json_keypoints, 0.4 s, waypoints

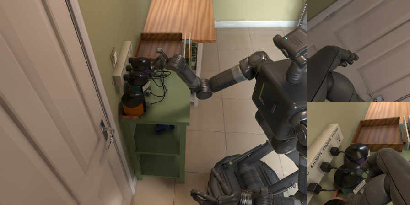R 556 -395 1155, 70 -24 -67, -36 -93 -3, 24, tips 15 20 125, 15 75 126, 6 44 74, -10 41 66, -22 39 60. L 477 301 1141, 55 -82 16, -83 -56 -2, 96, tips 15 12 123, 21 -106 124, 4 -106 125, -13 -107 122, -28 -104 102. Base. Camera 675 698 2056, -7 -68 -73, -98 18 -7
{"right": {"points": [471.7, -366.1, 1235.2, 563.6, -374.7, 1155.3, 547.7, -416.1, 1153.8], "thumb": [14.9, 19.7, 124.8], "index": [15.0, 74.6, 125.6], "middle": [6.0, 43.5, 74.2], "ring": [-9.7, 40.7, 65.5], "little": [-21.6, 38.9, 59.5]}, "left": {"points": [410.4, 398.7, 1121.2, 428.9, 268.0, 1139.4, 524.7, 333.4, 1141.8], "thumb": [15.0, 12.0, 123.1], "index": [21.1, -105.6, 124.2], "middle": [4.0, -106.2, 125.3], "ring": [-12.6, -106.9, 121.5], "little": [-28.1, -104.4, 102.2]}, "base": [0.0, 0.0, 0.000]}

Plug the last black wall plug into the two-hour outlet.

{"done": true}
